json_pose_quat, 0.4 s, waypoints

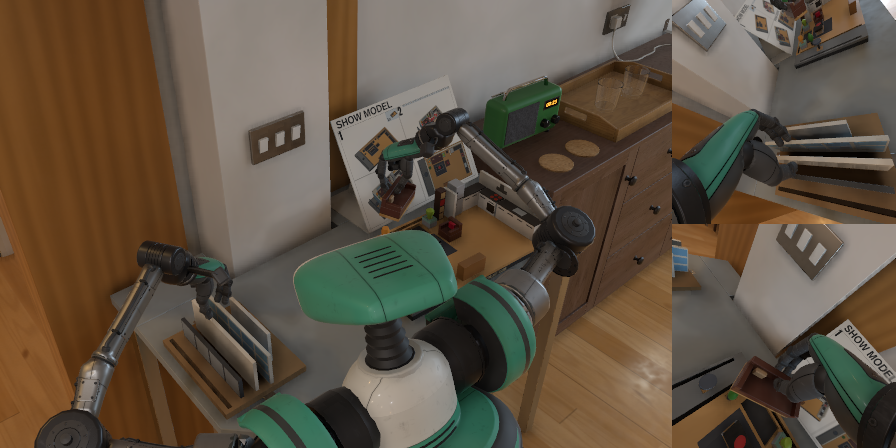R 550 -421 192, 6 7 -100, 90 43 8, 7, tips 15 36 125, 23 57 126, 6 58 125, -10 43 56, -22 42 51. L 522 80 144, -1 -1 -100, -48 88 0, 32, tips 15 -23 125, 24 -70 126, 7 -70 125, -10 -40 66, -21 -39 60. Base. Camera -401 517 1070, 63 -51 -59, -63 -77 -1
{"right": {"position": [0.550, -0.421, 0.192], "rotation": [0.004, 0.532, 0.846, 0.046], "gripper": 0.007, "thumb": [0.015, 0.036, 0.125], "index": [0.023, 0.057, 0.126], "middle": [0.006, 0.058, 0.125], "ring": [-0.010, 0.043, 0.056], "little": [-0.022, 0.042, 0.051]}, "left": {"position": [0.522, 0.080, 0.144], "rotation": [0.005, 0.246, -0.969, 0.001], "gripper": 0.032, "thumb": [0.015, -0.023, 0.125], "index": [0.024, -0.070, 0.126], "middle": [0.007, -0.070, 0.125], "ring": [-0.010, -0.040, 0.066], "little": [-0.021, -0.039, 0.060]}, "base": [0.000, 0.000, 0.000]}

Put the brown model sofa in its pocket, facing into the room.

{"right": {"position": [0.561, -0.475, 0.156], "rotation": [0.017, 0.707, 0.706, 0.047], "gripper": 0.000, "thumb": [0.016, 0.051, 0.120], "index": [0.022, 0.050, 0.123], "middle": [0.006, 0.052, 0.123]}, "left": {"middle": [0.006, -0.070, 0.125], "ring": [-0.010, -0.040, 0.065]}}
